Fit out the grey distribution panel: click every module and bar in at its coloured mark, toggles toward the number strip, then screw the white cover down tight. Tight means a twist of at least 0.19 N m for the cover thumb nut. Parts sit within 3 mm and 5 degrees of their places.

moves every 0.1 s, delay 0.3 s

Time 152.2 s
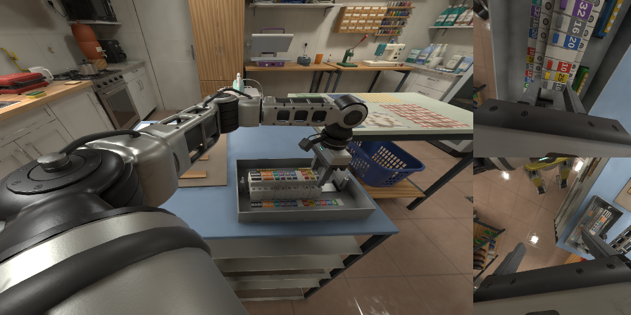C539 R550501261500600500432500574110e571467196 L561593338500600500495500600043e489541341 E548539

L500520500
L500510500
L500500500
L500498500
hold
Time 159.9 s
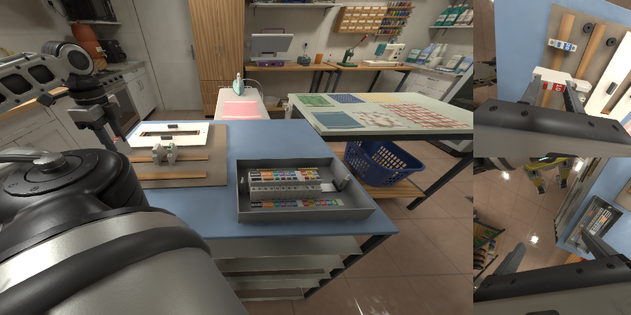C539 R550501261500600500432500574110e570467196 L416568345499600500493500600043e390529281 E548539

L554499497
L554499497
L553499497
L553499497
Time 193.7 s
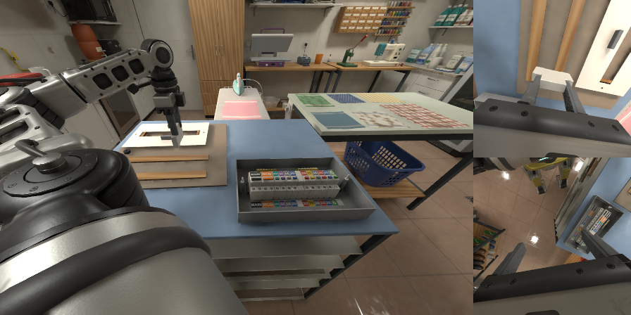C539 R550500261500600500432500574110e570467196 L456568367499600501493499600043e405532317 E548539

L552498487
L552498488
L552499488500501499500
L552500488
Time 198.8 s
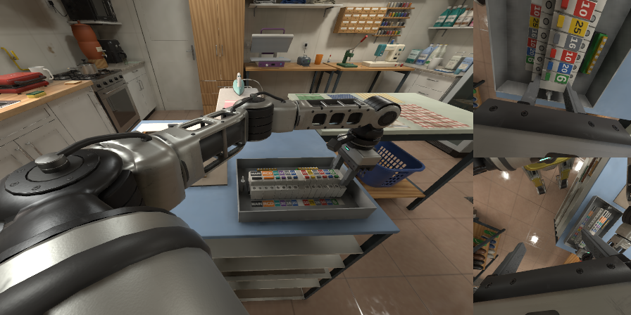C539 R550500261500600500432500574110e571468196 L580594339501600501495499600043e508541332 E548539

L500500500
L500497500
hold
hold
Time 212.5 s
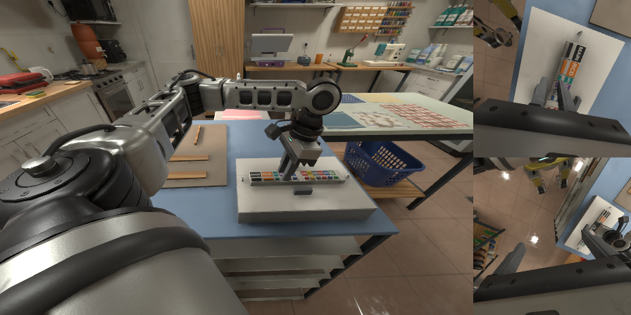C539 R550500261500600500432500574110e571468196 L522580331485599498484500599021e460531346 E548539

L450498519500493499500
L450498519500493499500
L450498519501493499516
L450499519501493499500
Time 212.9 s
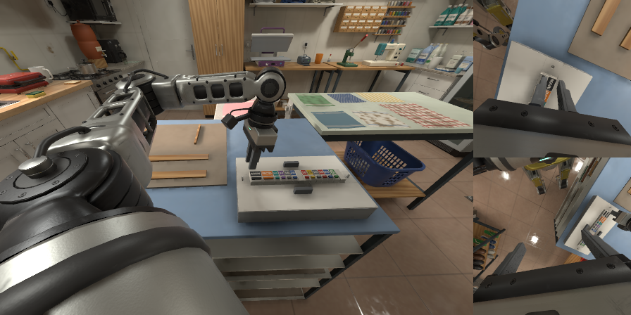C539 R550500261500600500432500574110e571468196 L502578338488599497475500597021e435533340 E548539

L450499519501493499500
L450499519500494500500
L450500519500494500500
L450500520501493499500
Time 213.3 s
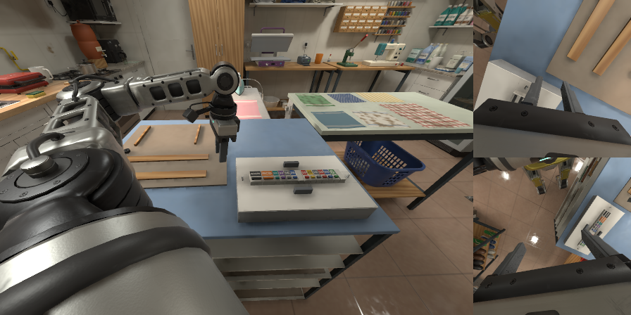C539 R550500261500600500432500574110e571468196 L480578347491599496464500593037e414534327 E548539

L450500520501493499500
Re500499500 L450501519501493499500e482503475
L450501519501493499500e486503478
L450501519501493499500e489502481
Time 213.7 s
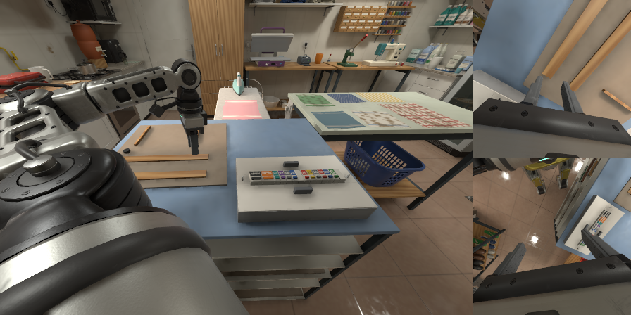C539 R550500261500600500432500574110e571468196 L457577355493600496455500589037e402534314 E548539

L450502519501493499500e492503485
L451502520501493499500
L451502520501493499500
L450503519502493500500
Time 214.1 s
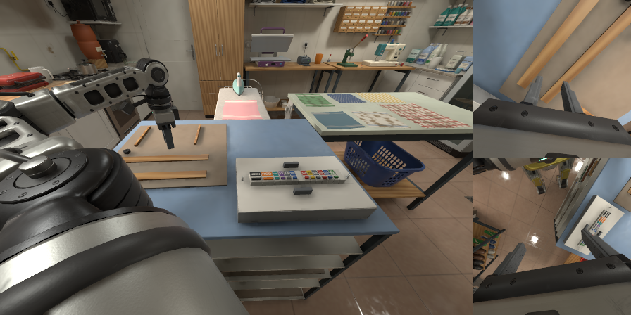C539 R550501261500600500432500574110e571468196 L435579363495600496446500584037e397536306 E548539

L450503519502493500500
L450504520501493499500
L451505520501493499500
L452506520502493500500
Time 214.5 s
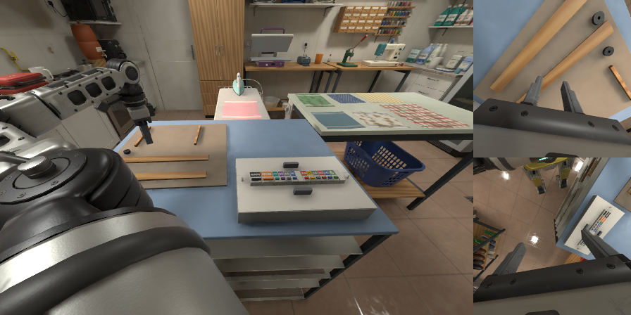C539 R550501261500600500432500574110e571468196 L412580371497600497437500578037e396535304 E548539

L454510519502494500500
L458516518501494500500
L467522515501495500500
L484530509
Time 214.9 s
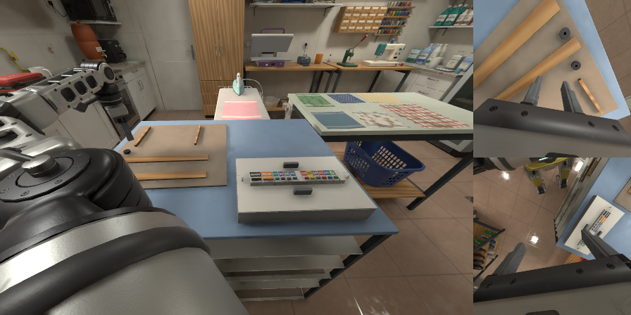C539 R550501261500600500432500574110e571468196 L388583381500600499428501570037e400535310 E548539

L496532503501499501500
L500522501
L501511501
L501504501
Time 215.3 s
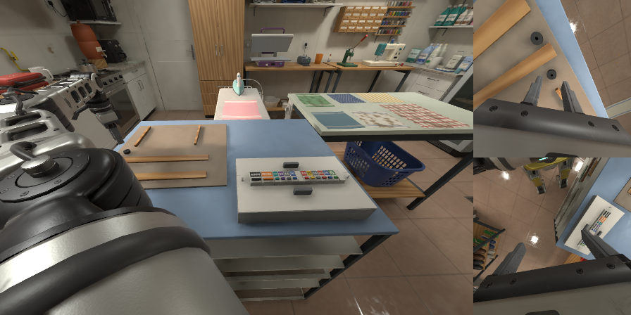C539 R550501261500600500432500574110e571468196 L379594384500600499425500566037e405536317 E548539

hold
hold
hold
hold
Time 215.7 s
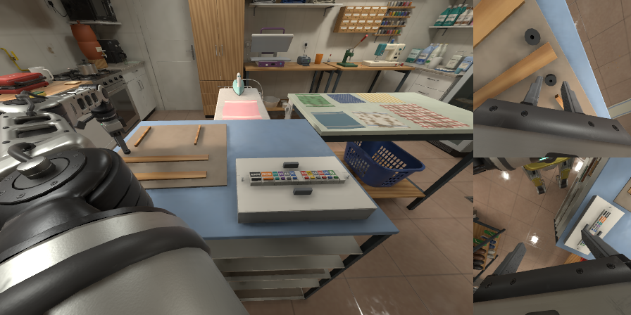C539 R550501261500600500432500574110e571468196 L379599384500600500425500566037e405537317 E548539

L501509500
L502518500
L501516500
L500509500
L500504500
hold
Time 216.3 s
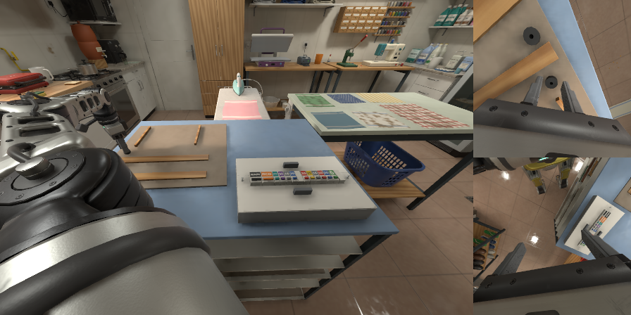C539 R550501261500600500432500574110e571468196 L379604384500600500425500566037e405537318 E548539

hold
L500500500500500500463
hold
hold
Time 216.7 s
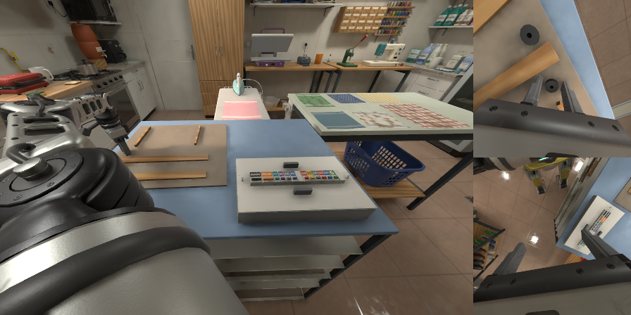C539 R550501261500600500432500574110e571468196 L379605384500600500425500566037e405538318 E548539

hold
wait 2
L500479500e496499496
L500458500e495497494
L500451499
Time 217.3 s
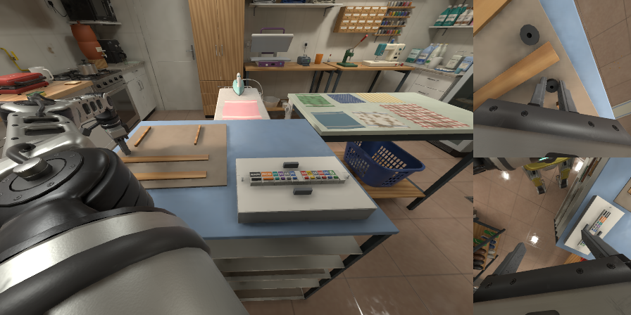C539 R550501261500600500432500574110e571468196 L379605384500600500425500566023e405538318 E548539

L503454499
L516468494500501500500
L532481487
L541489482
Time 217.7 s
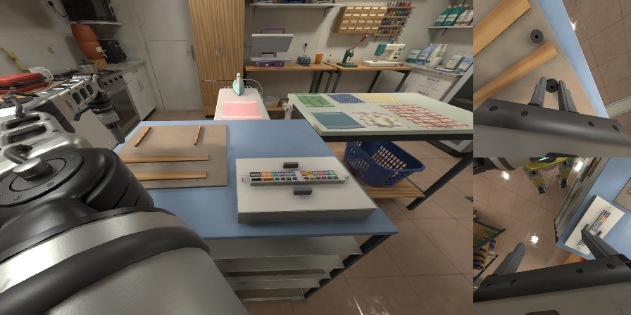C539 R550501261500600500432500574110e571468196 L380586384500600500425500566023e404535316 E548539

L546492480499501499500
L548495480499502499500
L549496480
L549497480499501499500
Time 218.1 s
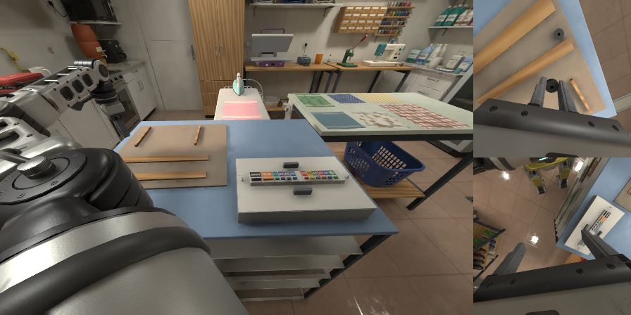C539 R550501261500600500432500574110e571468196 L396579378499600501426499567023e397536306 E548539

L549497480499502499500
L549498480e500503500
L549499480500501499500e501504502
L549499480500502499500e503502506
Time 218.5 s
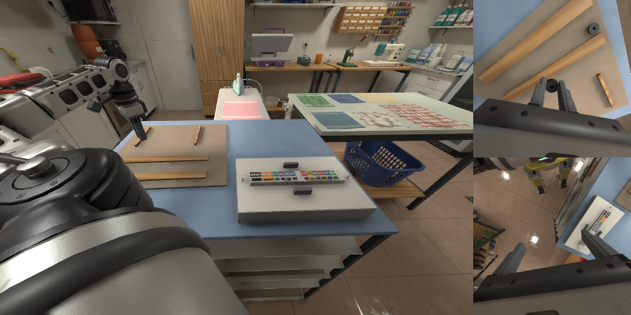C539 R550501261500600500432500574110e571468196 L418578369499600500428499569023e395536302 E548539

L548499480e506500511
L548500480499501499500e508500515
L548501481499501499500
L548501481499502500500
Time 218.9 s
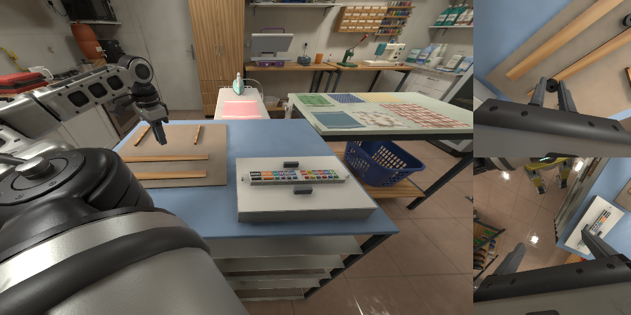C539 R550500261500600500432500574110e571468196 L439577361500600501429499570023e397537304 E548539

L548501480500502500500
L548502480
L548502481500501499500
L547503481499502499500
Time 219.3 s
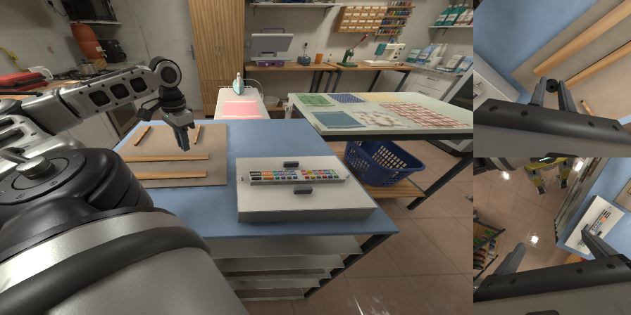C539 R550500261500600500432500574110e571468196 L461577352499600500431499572023e402535313 E548539

L547504481
L547505481500501500500
L547506481500502500500
L542508483e536497523
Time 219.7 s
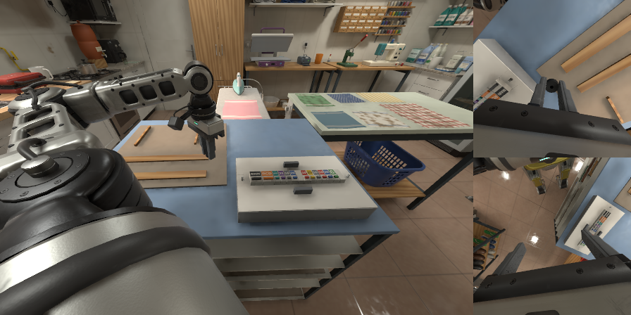C539 R550500261500600500432500574110e571468196 L482578344500600500432500574023e413534326 E548539

L534510486e531496518
L523510491e521499510
L511509496500501499500e510502504
L504505499e503501500
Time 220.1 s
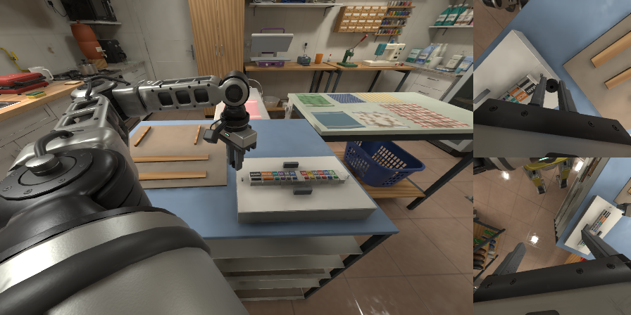C539 R550501261500600500432500574110e571468196 L500583336499600500434500575023e429534337 E548539

hold
hold
hold
hold
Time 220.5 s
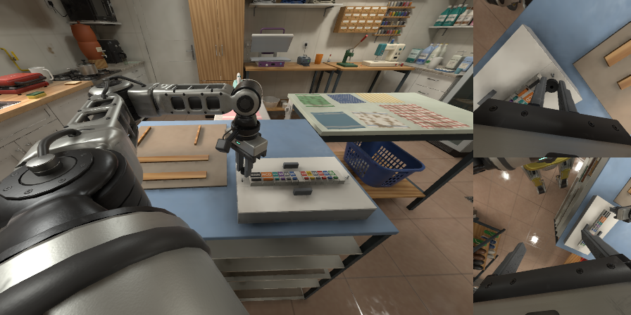C539 R550501261500600500432500574110e571468196 L504585335500600500434500575023e431534339 E548539

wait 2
L497506498
L494511496
L495512497
L499510499
L500505500
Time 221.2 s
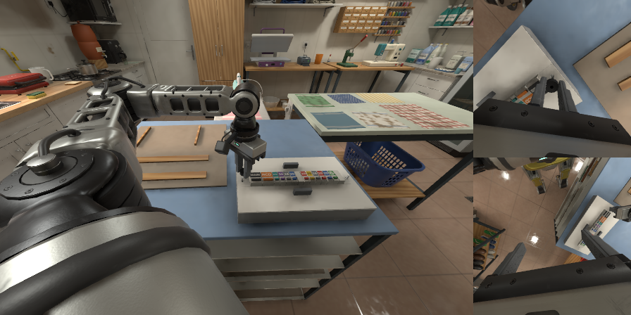C539 R550501261500600500432500574110e571468196 L502588334500600500434500575023e430535338 E548539

hold
hold
hold
L500502500
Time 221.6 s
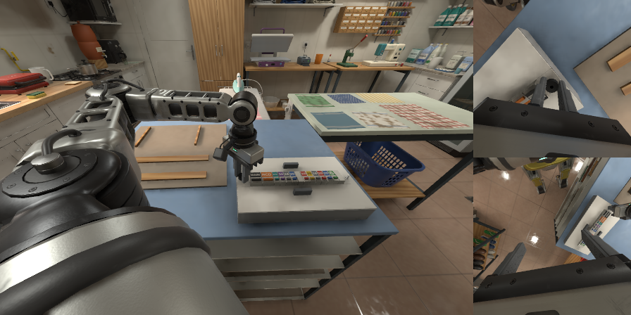C539 R550501261500600500432500574110e571468196 L502590334500600500434500575023e430535338 E548539

L500504500
L500505500
L500504500500504500500
L499502501501525501500
L499502502500547501500
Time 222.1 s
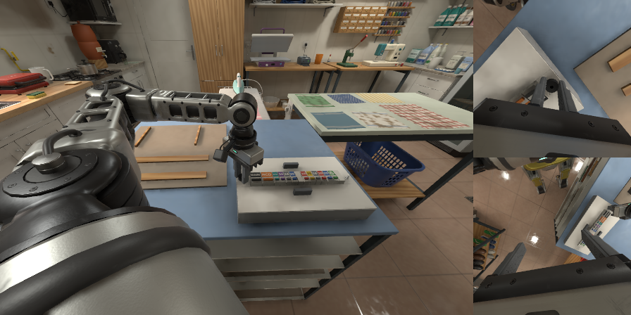C539 R550501261500600500432500574110e571468196 L502592334501600500434501575023e429536338 E548539

L499502502500557501500
L499502502501559500500
L499502502500559500500
L500501502500555501500
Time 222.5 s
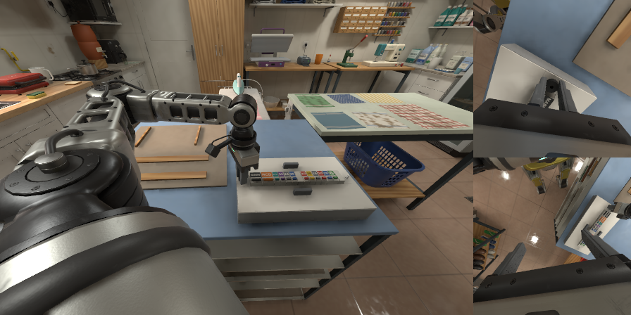C539 R550501261500600500432500574110e571468196 L502592335500600500487500599023e430536338 E548539

L500501501501534501500
L499501501501512500500
hold
hold
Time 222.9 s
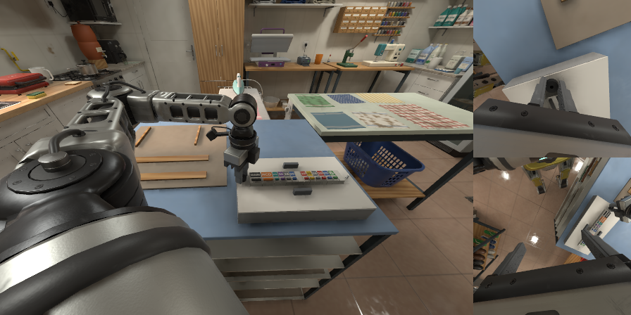C539 R550501261500600500432500574110e571468196 L502592335500600500558500582023e430537338 E548539

L499501500500475500510e499497501
L499500499500450500505
L499500498501442500500
L500500498500442500500
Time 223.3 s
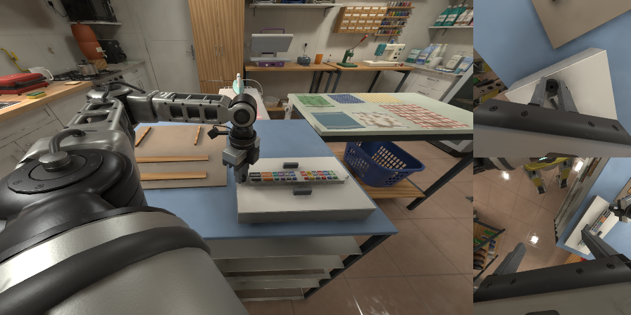C539 R550501261500600500432500574110e571468196 L502592335500600500546500589023e430536338 E548539

L501500498500441500500
L501500498500449500492
L500500500500491500500
Re500501500 L499500501500536500500e500496500
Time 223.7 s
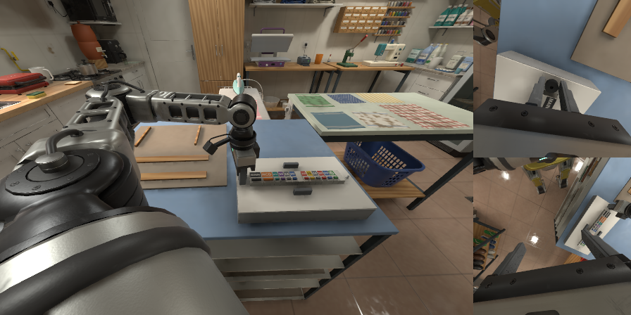C539 R550501261500600500432500574110e571468196 L502592334500600500459500591028e430536338 E548539

L499500502500555500500
L500500502500558500500
L500500502500559500500
L501499502500551500510
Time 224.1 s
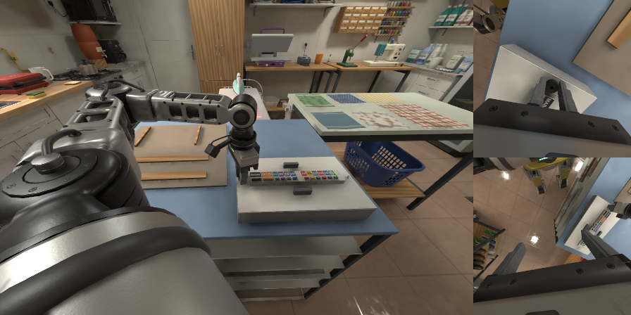C539 R550501261500600500432500574110e571468196 L501592335500600500498500600024e429535338 E548539

L500499500500509500504
L499500499500464500500
L499501498500445500500
L500500498500442500500
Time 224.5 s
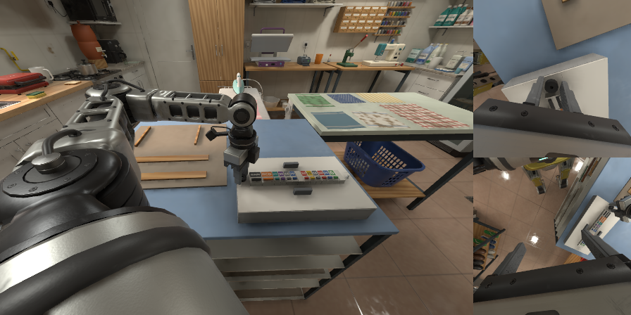C539 R550501261500600500432500574110e571468196 L502592335500600500543500590029e429536338 E548539

Re500501500 L501500498500441500500e502497501
L501500498500449500492
L500499500500491500500
L499500501500536500500
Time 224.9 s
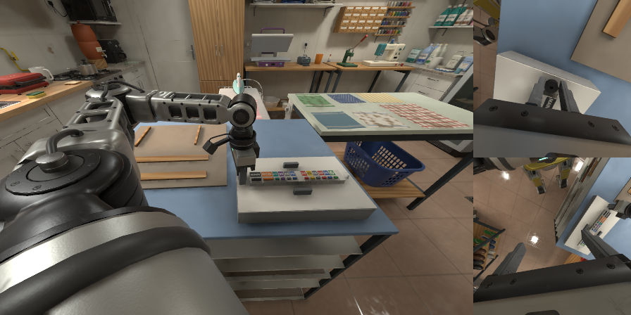C539 R550501261500600500432500574110e571468196 L502592334500600500459500591028e430535338 E548539

L500500502500555500500
L500500502500558500500
L500500502500559500500
L501499502500551500510
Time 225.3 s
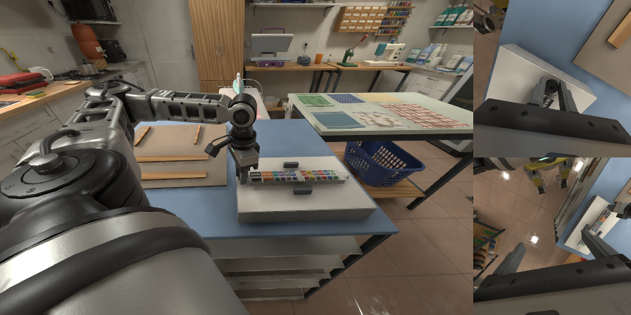C539 R550501261500600500432500574110e571468196 L502592335500600500487500599025e429535338 E548539

L500499500500509500503
L499500499500464500500e500498501
L499501498500445500500
L500500498500442500500
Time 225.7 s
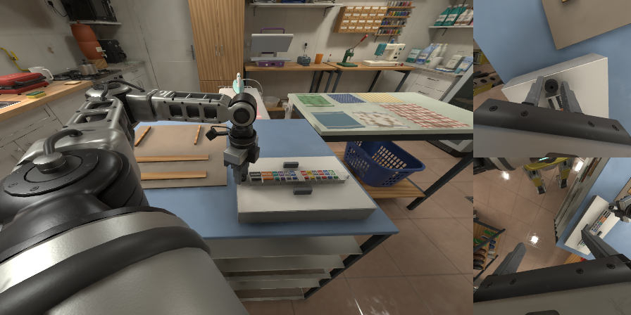C539 R550501261500600500432500574110e571468196 L502591335500600500543500590028e429536338 E548539

L501500498500441500500
L501500498500449500493
L500500500500491500500
L499500501500536500500e499497500
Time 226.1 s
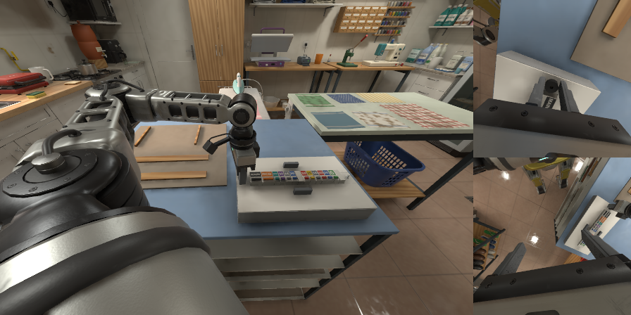C539 R550501261500600500432500574110e571468196 L502592334500600500459500591028e430536338 E548539

L499500502500555500500
L500500502500558500500
L500500502500559500500
L500500502500551500510
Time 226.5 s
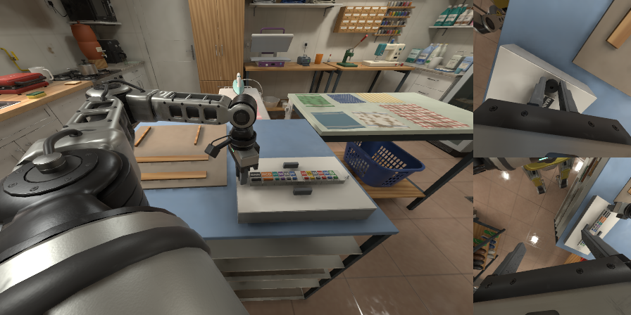C539 R550501261500600500432500574110e571468196 L502592334500600500487500599025e429536338 E548539

L500500500500509500503
L500500499500464500500
L500500498500445500500
Re500501500 L500500498500442500500e501497501
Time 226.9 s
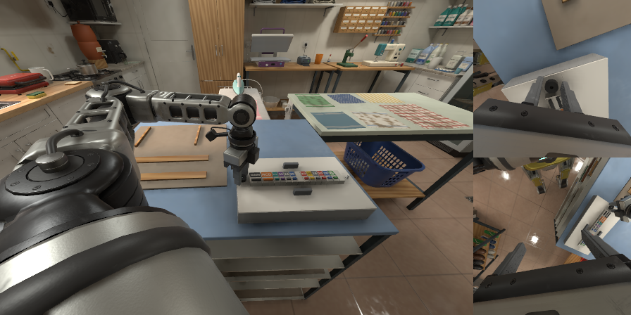C539 R550501261500600500432500574110e571468196 L502592335500600500535500594028e429536338 E548539

L500500498500441500500
L501499498500449500492
L500500499499491500500
L499500501500536500500
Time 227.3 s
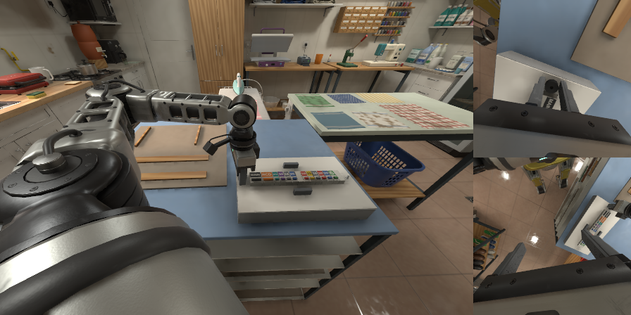C539 R550501261500600500432500574110e571468196 L502592334500600501459499591028e430535338 E548539

L499500502500555500500
L500500502500558500500
L500500502500559500500
L501500502500555500500
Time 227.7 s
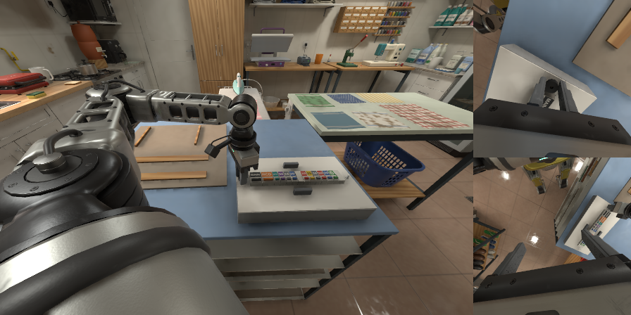C539 R550501261500600500432500574110e571468196 L501592334500600500487500599025e429536338 E548539

L501500501500534500500
hold
L500500500500502500500
hold
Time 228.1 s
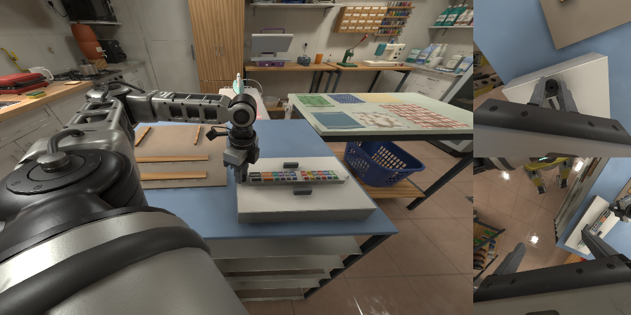C539 R550501261500600500432500574110e571468196 L502592335500600500557500582025e429536338 E548539

hold
L500500499500475500510e500497501
L499500498500450500503
L499500498500442500500
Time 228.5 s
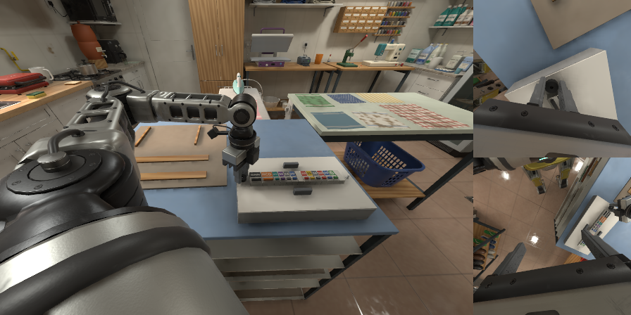C539 R550501261500600500432500574110e571468196 L502592335500600500559500581025e429536338 E548539

L500500498500441500500
L501500498500441500500
L501500499500450500492
L500500500500491500500
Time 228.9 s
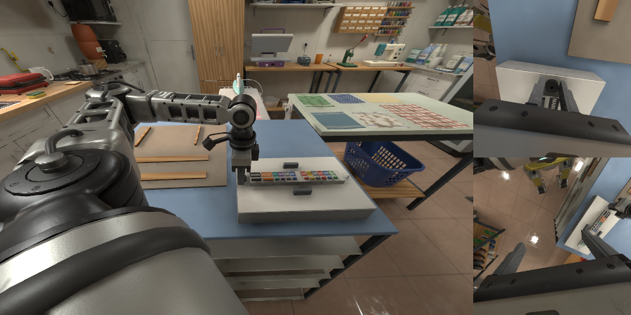C539 R550501261500600500432500574110e571468196 L502592334500600501480500598028e429536338 E548539

Re500501500 L499500501500535500500e499496500
L499500502499555500500
L500500502500559500500
L500500502500559500500
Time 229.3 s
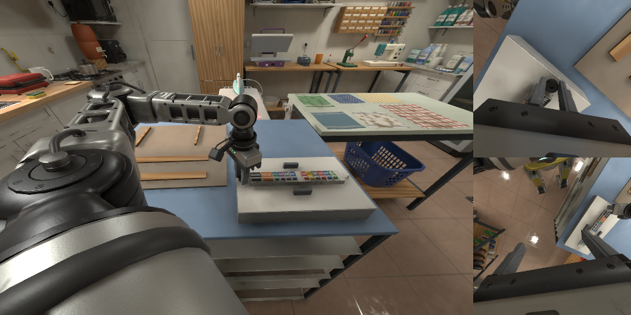C539 R550501261500600500432500574110e571468196 L502592334500600501466500594024e430536338 E548539

L500500502500550500510
L500500500500509500504
L500500499500465500500
L500500498500445500500
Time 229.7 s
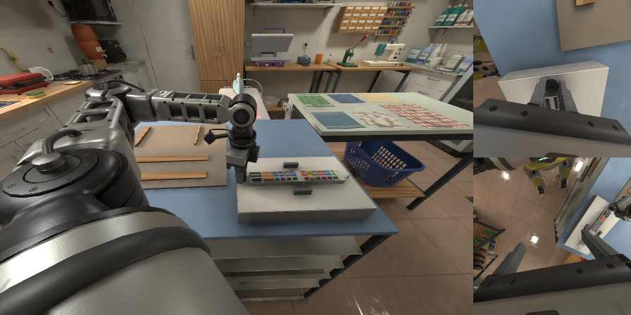C539 R550501261500600500432500574110e571468196 L502592335500600500548500588026e429536338 E548539

L500500498500441500500
L500500498500441500500e501498501
L501500498500450500492
L500500500500491500500
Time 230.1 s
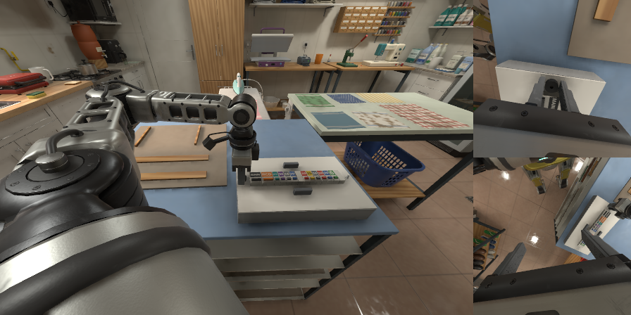C539 R550501261500600500432500574110e571468196 L502592334500600500480500598028e429536338 E548539

L499500501500535500500
L499500502500555500500
L500500502500559501500
L500500502500559501500
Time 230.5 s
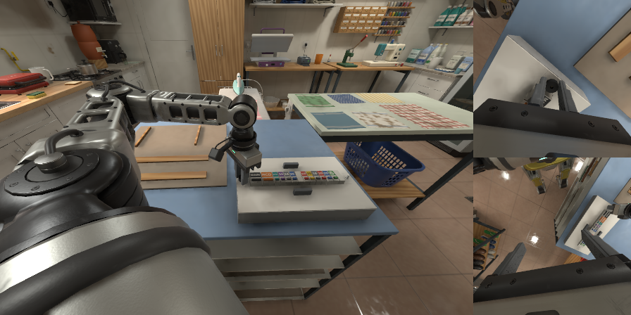C539 R550501261500600500432500574110e571468196 L502592334500600500466500594023e429536338 E548539

Re500501500 L500500502500551500510e500497500
L500500500500509500505
L500500499500464500500
L500500498500445500500
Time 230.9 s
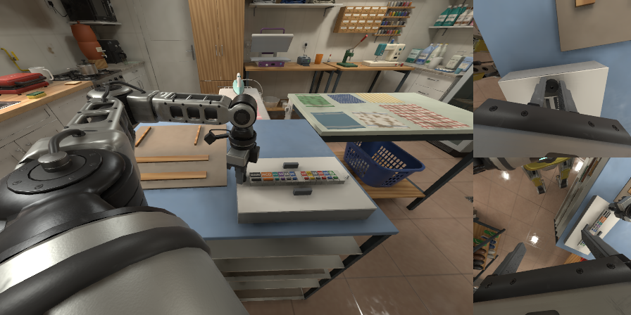C539 R550501261500600500432500574110e571468196 L502592335500600500548500588033e429536338 E548539

L500500498500442500500
L500500498500441500500
L501500498500449500492
L500500500500491500500
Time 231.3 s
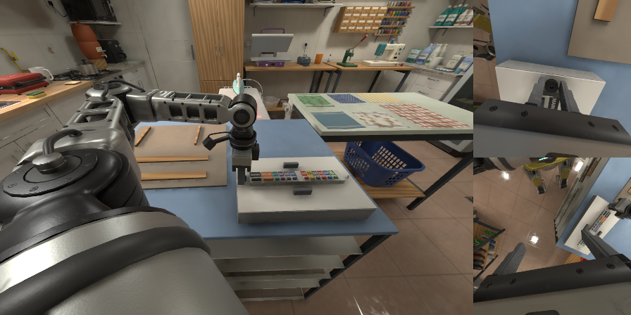C539 R550501261500600500432500574110e571468196 L502592334500600500470500595028e430536338 E548539

L499500501500536500500
L499500502500555500500e499497500
L500500502500558500500
L500500502500559500500
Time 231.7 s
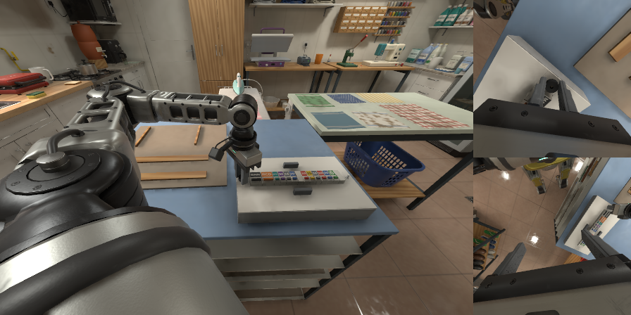C539 R550501261500600500432500574110e571468196 L502592334500600500466500594024e430536338 E548539

L501500502500551500510
L500500500500509500505
L499500499500464500500
L499500498500445500500
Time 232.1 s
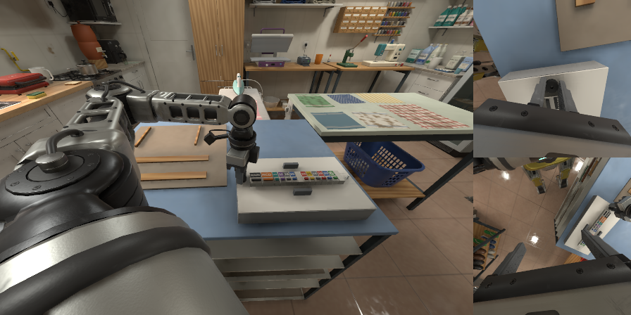C539 R550501261500600500432500574110e571468196 L502592335500600500548500588034e430536338 E548539

Re500501500 L500500498500442500500e501497501
L501500498500441500500
L501500498500449500492
L500501499500491500500
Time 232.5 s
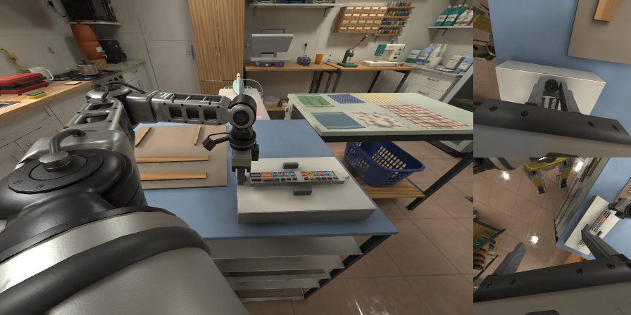C539 R550501261500600500432500574110e571468196 L501592334500600500481500598028e429536338 E548539

L499501501500536500500
L499501502499555500500
L500501502499559501500
L500501502500559500500
